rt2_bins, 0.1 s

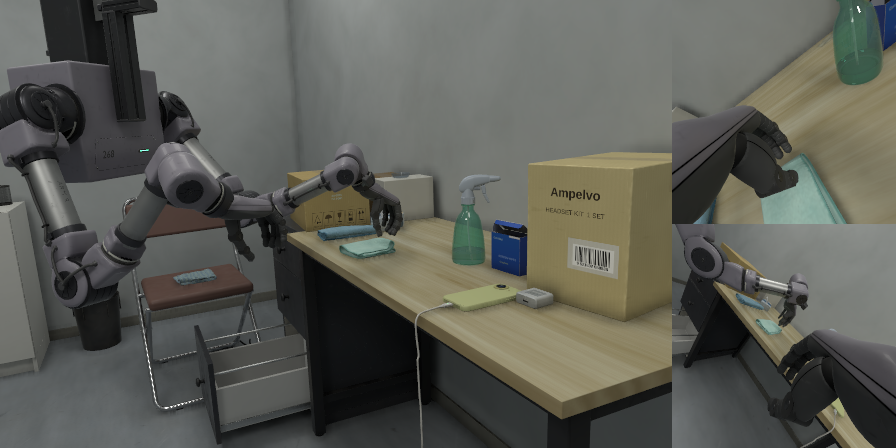R 471 -131 876, 12 29 -95, 35 88 31, 36, tips 15 22 124, 23 72 125, 5 72 125, -13 73 122, -34 73 109. L 627 323 811, -3 -4 -100, -72 -69 5, 25, tips 15 -27 124, 22 -67 125, 5 -67 126, -13 -67 122, -32 -68 110. Base. Camera 923 -1013 1108, -31 93 -19, 95 30 -6

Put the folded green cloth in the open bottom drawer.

0 128 128 128 128 128 128 160 128 128 128 128 128 128 128 128 128 128 128 128 128 128 128 116 124 134 131 126 126 139 128 131 128 128 125 128 128 125 128 128 125 128 128 125 128 128 128 128
